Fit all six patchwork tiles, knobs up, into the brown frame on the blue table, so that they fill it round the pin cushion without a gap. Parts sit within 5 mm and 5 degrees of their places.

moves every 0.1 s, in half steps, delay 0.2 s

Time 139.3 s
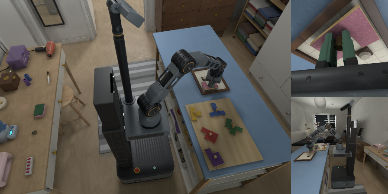C554 R612754460501600499405501533013e545664427

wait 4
R496502502
hold
R498502502
hold
hold
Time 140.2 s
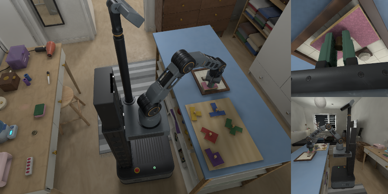C554 R612754460501600500406501533013e545664427

R498504502
R498506502
R498508502500500498500
R496510502
R496512502
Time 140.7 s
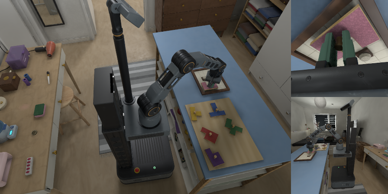C554 R612755460501600500406501533013e545664428

R498512502
R498512502
R498512502
R498510500
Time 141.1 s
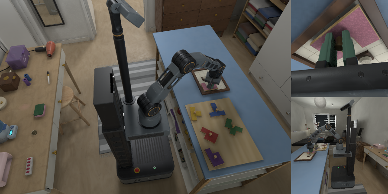C554 R612758460501600500406501533013e546665428

R496510498
R496510498
R496508498
R498506500
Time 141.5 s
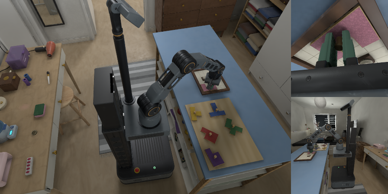C554 R612760460501600500406502533013e547665428

hold
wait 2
R498502500500502500500
hold
R498502500
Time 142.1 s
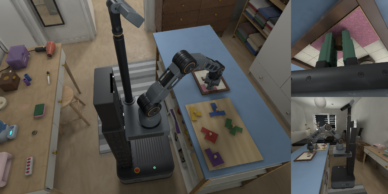C554 R612760459501600500406501533013e547665428

hold
hold
R498502500500500500510
R498502500500500500506
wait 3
R498502502
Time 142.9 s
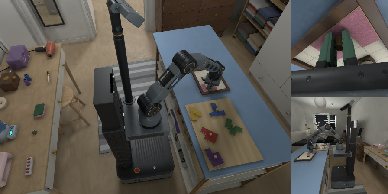C554 R612760459501600500406501534016e547665428

R498490504500500500509
R498470502
R500460480500502500500
R506462441500508500500
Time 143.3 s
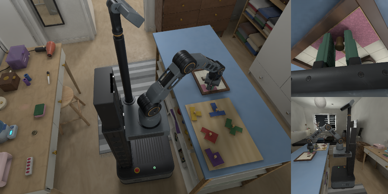C554 R612758459501600500406501534019e546664427

R511476408500512500500
R511492388500514500500
R510502382498516500500
R512504380498518500500
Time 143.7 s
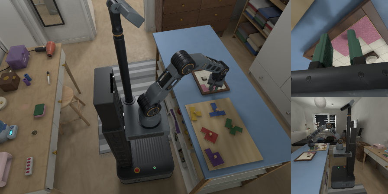C554 R614751444501600500408501540028e543660419

R512506380500518500500
R512504380500516500500
R512504378498516500500
R512504378498518500500
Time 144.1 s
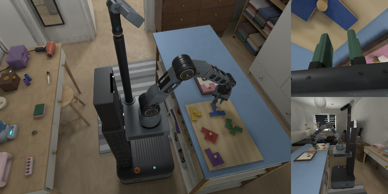C554 R617752418501600501414500551028e543658408

R512506380498518500500
R512504380498516500500
R512504382500516500500
R510504386500516500500
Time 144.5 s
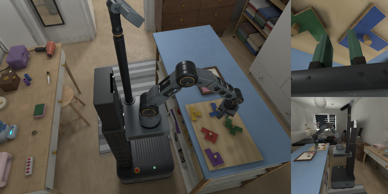C554 R620753391501600500421500562028e546660398

R509504407498514500500
R505504435498510500500
R502502466
R501502490
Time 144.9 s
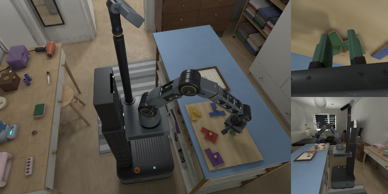C554 R623753368500600500429500570028e549664390

R503502508
hold
hold
hold
